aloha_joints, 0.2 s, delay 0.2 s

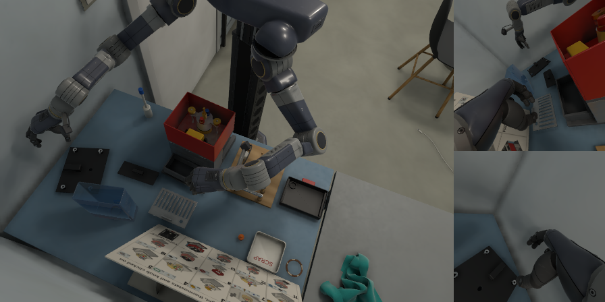R joints 14 67 -52 61 10 -86 60, 696 -183 194, 11 -6 -99, 84 -52 13, 72, tips 15 3 124, 24 90 125, 6 90 125, -10 40 66, -21 39 59. L joints 79 51 -67 98 91 -78 -49, 459 271 172, 14 -21 -97, -55 79 -26, 19, tips 15 -30 124, 23 -64 125, 6 -64 126, -10 -40 66, -21 -39 59. Torso joints 570. Base. Camera 686 564 1068, -37 -31 -88, -69 72 4
[1.385, 0.897, -1.171, 1.705, 1.595, -1.370, -0.853, 0.20, 0.015, -0.030, 0.124, 0.023, -0.064, 0.125, 0.006, -0.064, 0.126, -0.010, -0.040, 0.066, -0.021, -0.039, 0.059, 0.238, 1.167, -0.903, 1.073, 0.179, -1.508, 1.042, 0.75, 0.015, 0.003, 0.124, 0.024, 0.090, 0.125, 0.006, 0.090, 0.125, -0.010, 0.040, 0.066, -0.021, 0.039, 0.059, 0.570, 0.000, 0.000, 0.000]

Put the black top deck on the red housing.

[1.385, 0.896, -1.171, 1.705, 1.594, -1.370, -0.854, 0.20, 0.014, -0.029, 0.124, 0.024, -0.065, 0.125, 0.007, -0.064, 0.125, -0.010, -0.041, 0.066, -0.021, -0.039, 0.059, 0.108, 1.158, -0.888, 0.800, 0.092, -1.491, 1.284, 0.75, 0.015, 0.004, 0.124, 0.024, 0.090, 0.125, 0.006, 0.090, 0.125, -0.010, 0.040, 0.065, -0.021, 0.039, 0.059, 0.570, 0.000, 0.000, 0.000]
